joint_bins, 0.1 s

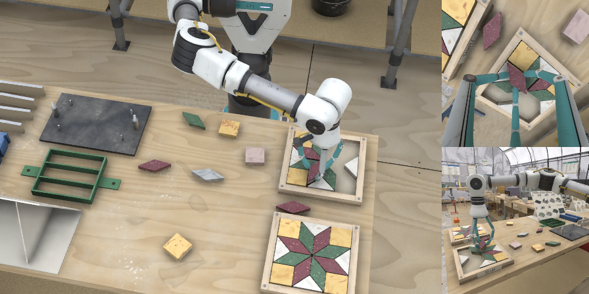R joints 117 -8 -104 64 -67 84 65, 528 224 52, 0 0 -100, -100 -6 0, 38, tips 0 -23 199, 24 15 199, -22 13 199. Torso joints 231. Base. Camera 1548 94 1446, -61 -8 -79, -12 99 -1

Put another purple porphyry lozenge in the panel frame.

127 128 128 128 128 127 128 34 128 128 128 128 128 128 128 128 128 128 128 128 128
